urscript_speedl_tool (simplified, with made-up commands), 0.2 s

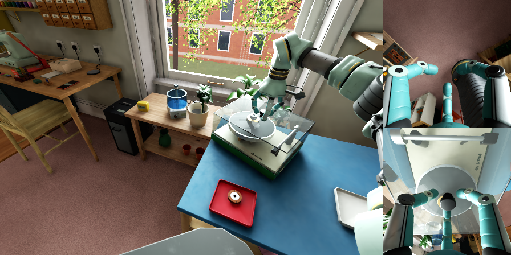R 284 367 552, -2 100 1, -98 -2 -21, 42, tips 0 -29 146, 25 15 146, -25 15 146. L -635 325 245, 0 100 0, 47 0 88, 40, tips 0 28 133, 24 -14 133, -25 -13 132. Base. Head -17 38. Camera 533, 0 62 79, 100 0 0

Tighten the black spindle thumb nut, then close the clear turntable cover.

right: speedl(in_tool([0.001, -0.002, -0.002, 0.00, 0.00, 0.00]), a=5)
right: rq_move(179)
right: set_thumb([0.000, -0.005, 0.005])
right: set_index([0.000, 0.000, 0.000])
right: set_middle([0.000, 0.000, 0.000])
left: speedl(in_tool([0.000, 0.000, 0.000, 0.00, 0.00, 0.00]), a=5)
left: rq_move(184)
left: set_thumb([0.000, 0.000, 0.000])
left: set_index([0.000, 0.000, 0.000])
left: set_middle([0.000, 0.000, 0.000])
set_base([0.000, 0.000, 0.00])
set_head([0.00, 0.00])
